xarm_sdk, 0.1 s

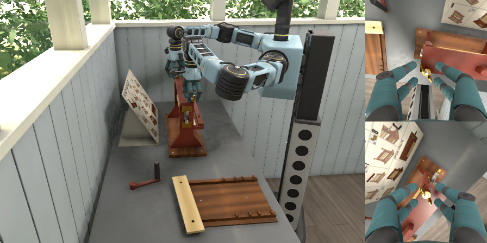R 552 -31 263, 0 0 -100, -56 -83 1, 34, tips 18 -25 131, 19 25 131, -19 25 131, -19 -25 131. L 385 259 264, 0 -1 -100, 52 -86 1, 34, tips 18 24 131, 19 -26 131, -19 -25 131, -19 24 131. Base. Camera 79 1365 705, 27 -86 -44, -95 -30 0
right.set_servo_cartesian([552.4, -30.8, 263.0, 179.6, 0.0, -34.0])
right.set_gripper_position(258)
right.move_thumb(18.3, -24.9, 131.2)
right.move_index(18.6, 25.2, 130.9)
right.move_middle(-18.6, 24.9, 131.3)
right.move_ring(-18.6, -25.2, 131.0)
left.set_servo_cartesian([384.8, 258.7, 263.9, 179.7, 0.1, 31.0])
left.set_gripper_position(257)
left.move_thumb(18.2, 24.2, 130.9)
left.move_index(18.6, -25.8, 130.6)
left.move_middle(-18.6, -24.5, 130.9)
left.move_ring(-18.6, 24.4, 130.9)
base.move(0.0, 0.0, 0.0)

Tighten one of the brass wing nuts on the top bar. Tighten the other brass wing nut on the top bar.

right.set_servo_cartesian([552.0, -31.4, 262.4, 180.0, 0.4, -7.2])
right.set_gripper_position(198)
right.move_thumb(18.3, -20.0, 131.2)
right.move_index(18.6, 20.7, 130.9)
right.move_middle(-18.6, 20.0, 131.3)
right.move_ring(-18.6, -20.3, 131.0)
left.set_servo_cartesian([384.9, 257.5, 264.2, 179.9, 0.0, 59.8])
left.set_gripper_position(202)
left.move_thumb(18.2, 19.9, 130.9)
left.move_index(18.6, -21.9, 130.6)
left.move_middle(-18.6, -20.5, 130.9)
left.move_ring(-18.6, 19.9, 130.9)
base.move(0.0, 0.1, 0.0)
